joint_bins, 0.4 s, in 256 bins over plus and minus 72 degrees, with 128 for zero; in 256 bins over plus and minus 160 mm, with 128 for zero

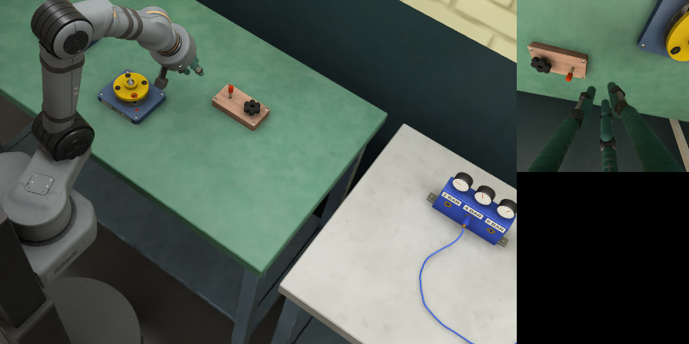R joints -21 33 3 126 14 26 -92, 604 15 130, 51 3 -86, -73 55 -41, 28. Torso joints 691. Base. Camera -292 -707 1401, 49 26 -83, 59 -80 9

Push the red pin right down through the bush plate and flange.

138 118 157 77 88 183 134 55 128 128 128 128
